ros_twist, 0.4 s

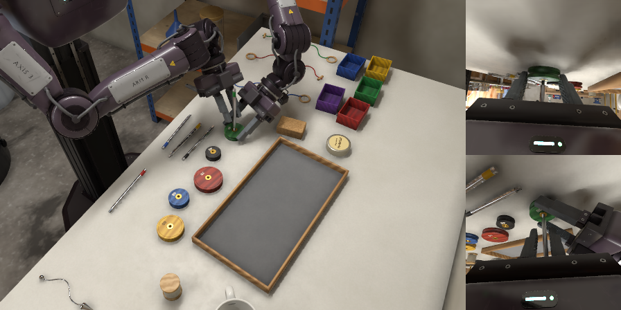R 415 133 867, 54 -16 -82, 29 96 1, 20. L 422 134 819, -27 -75 -60, 94 -34 0, 54. Camera 846 -446 1571, -38 51 -77, 81 59 0

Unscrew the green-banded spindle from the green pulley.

right_twist: {linear: {x: -0.001, y: 0.000, z: -0.002}, angular: {x: -0.01, y: 0.00, z: -0.14}}
right_gripper: {position: 0.000}
left_twist: {linear: {x: 0.000, y: -0.001, z: 0.000}, angular: {x: 0.00, y: 0.00, z: 0.00}}
left_gripper: {position: 0.045}
